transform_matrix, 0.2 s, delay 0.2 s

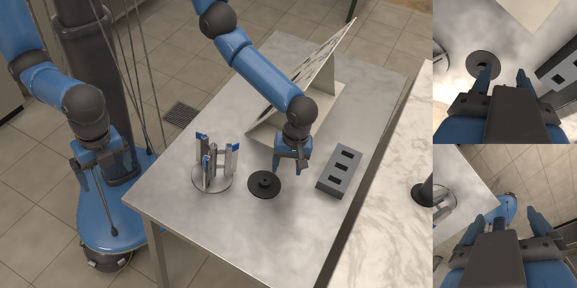R 426 -175 202, 0 0 -100, 0 -100 0, 94. L 573 277 59, 0 0 -100, 66 75 0, 56. Base. Camera 987 -283 934, -52 39 -76, 57 82 3
right matrix: 1.000 0.000 0.000 0.426 0.000 -1.000 0.000 -0.175 0.000 0.000 -1.000 0.202; gripper: 0.094
left matrix: -0.748 0.664 0.004 0.573 0.664 0.748 0.002 0.277 -0.001 0.004 -1.000 0.059; gripper: 0.056
base: 0.000 0.000 0.000

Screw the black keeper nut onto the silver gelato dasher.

right matrix: 1.000 0.000 0.000 0.427 0.000 -1.000 0.000 -0.175 0.000 0.000 -1.000 0.201
left matrix: -0.581 0.814 0.004 0.568 0.814 0.581 0.001 0.257 -0.001 0.004 -1.000 0.060
